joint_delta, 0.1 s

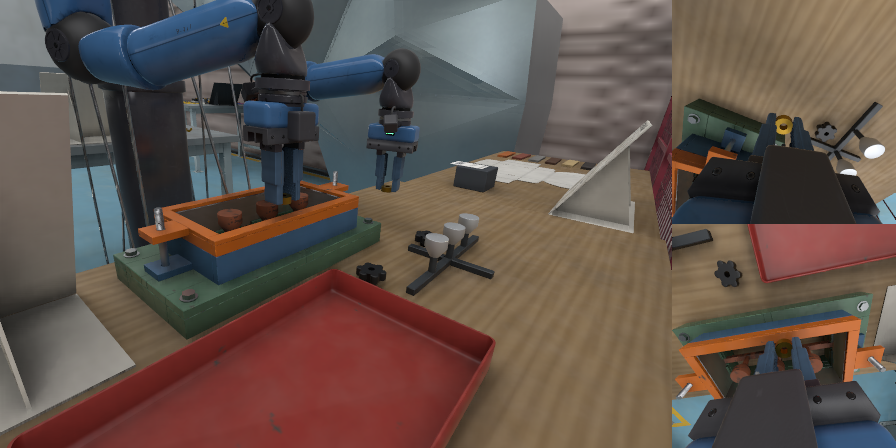R joints -18 1 104 -1 -105 22, 421 -107 139, 0 -1 -100, -7 -100 1, 23. L joints -3 0 97 0 -98 103, 440 199 99, 0 0 -100, 98 18 0, 23. Torso joints 816. Base. Camera 754 -464 279, -52 78 -36, 82 57 5

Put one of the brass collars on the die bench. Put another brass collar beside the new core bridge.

R455562416505523642477 L554540409500555426477
